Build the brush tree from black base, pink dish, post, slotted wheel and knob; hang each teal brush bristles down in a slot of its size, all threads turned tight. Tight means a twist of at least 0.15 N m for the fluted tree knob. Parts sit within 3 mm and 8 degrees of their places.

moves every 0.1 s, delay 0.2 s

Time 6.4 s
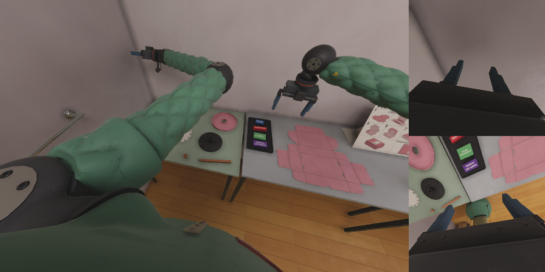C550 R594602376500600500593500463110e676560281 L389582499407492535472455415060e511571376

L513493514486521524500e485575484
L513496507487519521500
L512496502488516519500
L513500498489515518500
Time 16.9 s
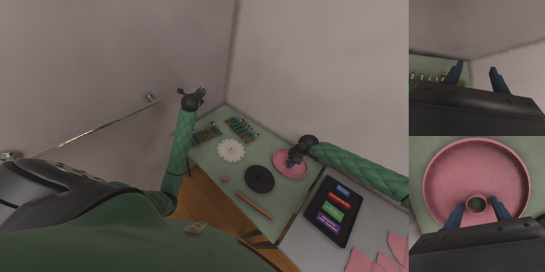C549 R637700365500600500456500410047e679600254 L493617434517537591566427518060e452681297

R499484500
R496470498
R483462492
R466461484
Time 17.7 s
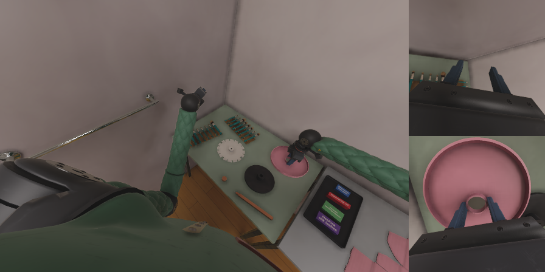C549 R622684358500600500456501410046e681597251 L493616434517537591566427518060e452681297

R437501471e490515514
R439502471e488516516
R451501477e489515514
R466500484
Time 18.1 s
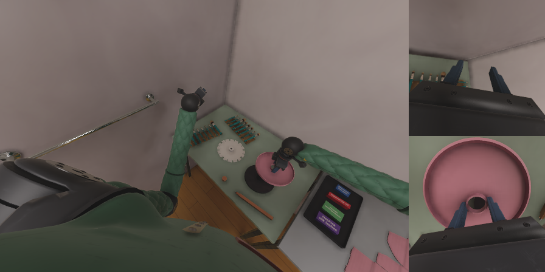C549 R596684345500600500456500410046e678602255 L494616434517537591566427518060e452681297

R481499491
R492499496
R497499498
hold
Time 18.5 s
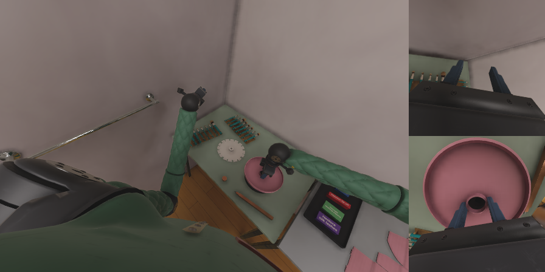C549 R583684339500600500456500410046e676606257 L494616434517537591566427518060e453681297

hold
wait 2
R498499499
R498501499
R499503499
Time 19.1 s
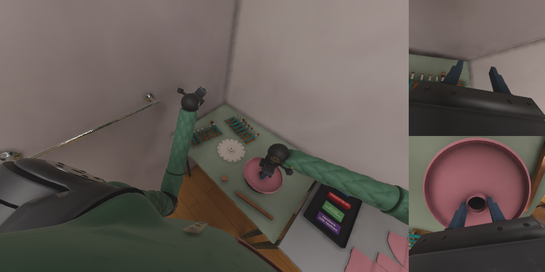C549 R583685339500600500456500410046e675606257 L494616434517537591566427518060e452681297

R499504500
R499504500
R499504499
R499503499
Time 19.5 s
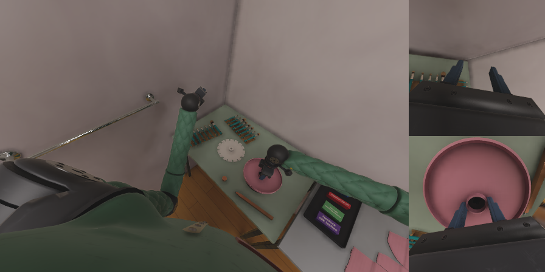C549 R583687339500600500456500410046e675607257 L494616434517537591566427518060e452681297

R498503499
R498504500
R499504500
R499504499
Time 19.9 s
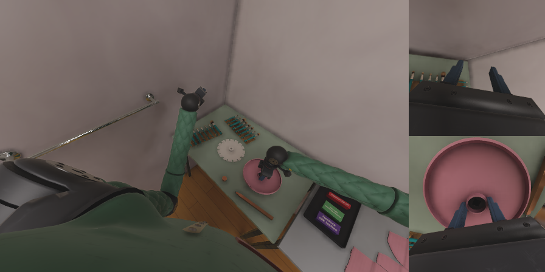C549 R583689339500600500456500410046e674608257 L494616434517537591566427518060e452681297

R499504499
R499504499
R499504500
R499504500
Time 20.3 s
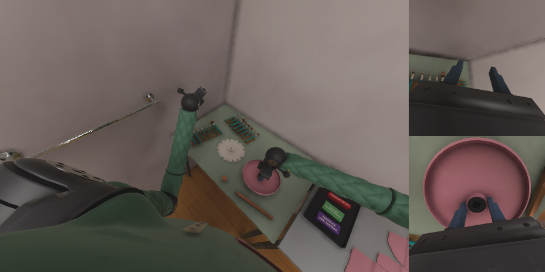C549 R583692339500600500456500410046e674609256 L494616434517537591566427518060e452681297

R499504500
R499504499
R499503499
R499503499
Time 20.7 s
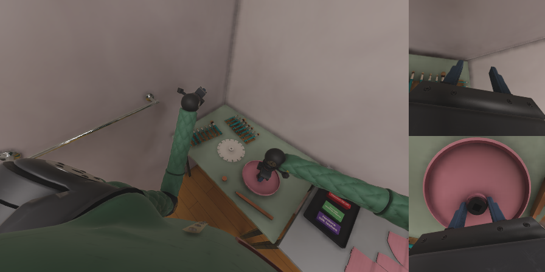C549 R583695339500600500456500410046e673610256 L494616434517537591566427518060e452681297

R499502500
hold
hold
hold
